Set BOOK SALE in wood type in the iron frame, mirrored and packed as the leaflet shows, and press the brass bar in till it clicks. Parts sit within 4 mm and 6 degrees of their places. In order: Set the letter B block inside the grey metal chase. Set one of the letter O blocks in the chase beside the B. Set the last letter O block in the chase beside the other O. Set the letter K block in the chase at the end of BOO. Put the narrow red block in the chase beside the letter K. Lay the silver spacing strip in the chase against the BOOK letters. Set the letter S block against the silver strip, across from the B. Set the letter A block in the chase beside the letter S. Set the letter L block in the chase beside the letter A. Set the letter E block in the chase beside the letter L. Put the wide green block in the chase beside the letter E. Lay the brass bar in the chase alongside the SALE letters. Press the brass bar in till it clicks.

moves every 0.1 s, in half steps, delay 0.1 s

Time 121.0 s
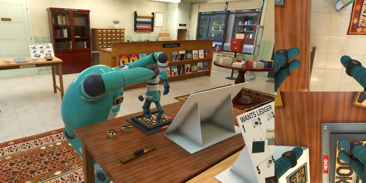C518 R518606487507600493438510578060t500461645i512539647m488539647e453555448 L541606599500600500442500582070t500544646i512457646m488457646e536556673

R458500377504500504500
R458502375504500504500
R458504375504498504500
R460510385504498504500
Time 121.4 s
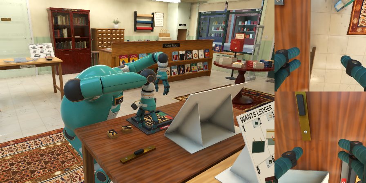C518 R510606460503600497437504578060t500461645i512539647m488539647e436558444 L541606599500600500442500582070t500544646i512457646m488457646e536556673

R473524421502500504500
R487536462
R496526488500500502500
hold
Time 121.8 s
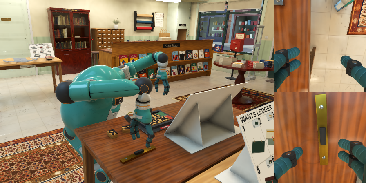C518 R504611442500600500437500577061t500461645i512539647m488539647e430560444 L541606599500600500442500582070t500544646i512457646m488457646e536556672

R502500502
hold
hold
hold
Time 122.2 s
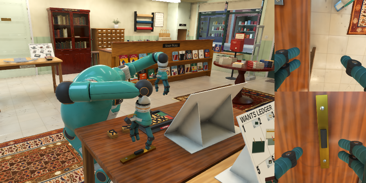C518 R504612442499600500437500577061t500461645i512539647m488539647e430560444 L541606599500600500442500582070t500544646i512457646m488457646e536556672

R498506502t500508500i500492500m500492500
R496514502t500512500i500488500m500488500
R494518500500498500500t500512500i500488500m500488500
R494516500t500512500i500488500m500488500
R494514502t500512500i500487500m500487500
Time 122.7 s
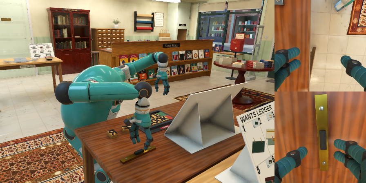C518 R503614442499600500436500577041t500471645i512529647m488529647e429560444 L541606599500600500442500582070t500544646i512457646m488457646e536556672

R494514502t500502499i500498499m500498499
R494514502t500507498i500494498m500494498
R494514500500498498500t500501500i500498500m500498500
R496512500t500507499i500493499m500493499
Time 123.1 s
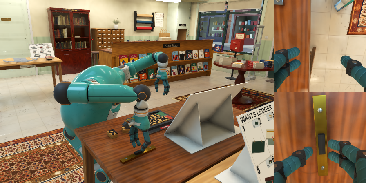C518 R502617442499600500436500577024t500479645i512521646m488521646e428561444 L541606599500600500442500582070t500544646i512457646m488457646e536556672

R498512500t500511497i500491498m500491498
R500510500t500499500i500500501m500500501
R500508500t500503500i500497500m500497500
R500506500t500495503i500503502m500502502
